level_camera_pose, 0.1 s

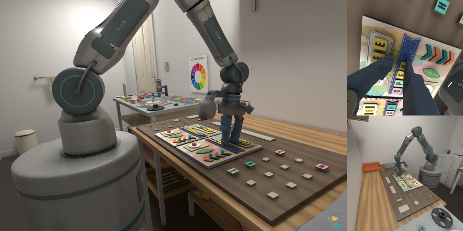R 174 274 686, -15 99 -8, -87 -16 -47, 28. Camera 319, -2 23 97, 100 7 0
R544568421485599492413484453028

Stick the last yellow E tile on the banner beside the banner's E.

R543571421485599492414483453028
